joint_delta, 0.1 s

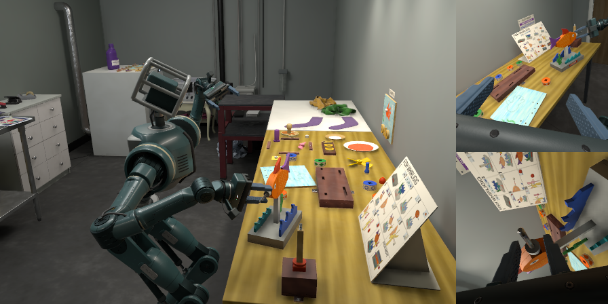R joints -28 73 44 122 -81 36 91, 473 -349 179, 85 48 -24, -33 10 -94, 35. L joints -19 70 91 126 -47 83 -28, 253 327 341, 69 -67 -27, -71 -55 -44, 110. Torso joints 246. Base. Camera 543 -1501 709, -15 94 -32, 99 15 -3

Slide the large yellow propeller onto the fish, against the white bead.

R500498501500502503497500 B500500500
